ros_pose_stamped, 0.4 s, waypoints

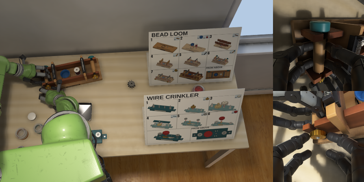R 503 -125 36, 72 29 -63, -15 -82 -55, 29, tips 19 -23 146, 18 23 146, -18 21 146, -18 -21 146. L 575 -139 46, -10 -57 -82, -14 -80 58, 15, tips 18 17 145, 18 -15 145, -18 -15 145, -18 16 145. Base. Camera -194 -292 1469, 34 -15 -93, -40 -91 0
right_pose: {position: {x: 0.5034, y: -0.1245, z: 0.0360}, orientation: {x: -0.885, y: 0.181, z: -0.357, w: 0.237}}
right_gripper: {position: 0.0294}
right_thumb: {thumb_x: 0.0186, thumb_y: -0.0226, thumb_z: 0.1461}
right_index: {index_x: 0.0184, index_y: 0.0227, index_z: 0.1463}
right_middle: {middle_x: -0.0184, middle_y: 0.0214, middle_z: 0.1459}
right_ring: {ring_x: -0.0184, ring_y: -0.0213, ring_z: 0.1462}
left_pose: {position: {x: 0.5750, y: -0.1392, z: 0.0464}, orientation: {x: 0.949, y: -0.084, z: -0.026, w: 0.302}}
left_gripper: {position: 0.0155}
left_thumb: {thumb_x: 0.0185, thumb_y: 0.0166, thumb_z: 0.1454}
left_index: {index_x: 0.0184, index_y: -0.0149, index_z: 0.1453}
left_middle: {middle_x: -0.0184, middle_y: -0.0149, middle_z: 0.1454}
left_ring: {ring_x: -0.0184, ring_y: 0.0164, ring_z: 0.1454}
base: {forward: 0.0000, left: 0.0000, turn_left: 0.000}

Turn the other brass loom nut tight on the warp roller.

right_pose: {position: {x: 0.5029, y: -0.1263, z: 0.0341}, orientation: {x: -0.910, y: 0.147, z: -0.360, w: 0.142}}
right_gripper: {position: 0.0290}
right_thumb: {thumb_x: 0.0189, thumb_y: -0.0229, thumb_z: 0.1461}
right_index: {index_x: 0.0184, index_y: 0.0231, index_z: 0.1463}
right_middle: {middle_x: -0.0184, middle_y: 0.0228, middle_z: 0.1461}
right_ring: {ring_x: -0.0184, ring_y: -0.0227, ring_z: 0.1463}
left_pose: {position: {x: 0.5738, y: -0.1384, z: 0.0422}, orientation: {x: 0.949, y: -0.085, z: -0.027, w: 0.302}}
left_gripper: {position: 0.0007}
left_thumb: {thumb_x: 0.0185, thumb_y: -0.0033, thumb_z: 0.1362}
left_index: {index_x: 0.0184, index_y: 0.0119, index_z: 0.1322}
left_middle: {middle_x: -0.0184, middle_y: 0.0112, middle_z: 0.1333}
left_ring: {ring_x: -0.0184, ring_y: -0.0150, ring_z: 0.1290}
base: {forward: 0.0001, left: -0.0007, turn_left: 0.000}
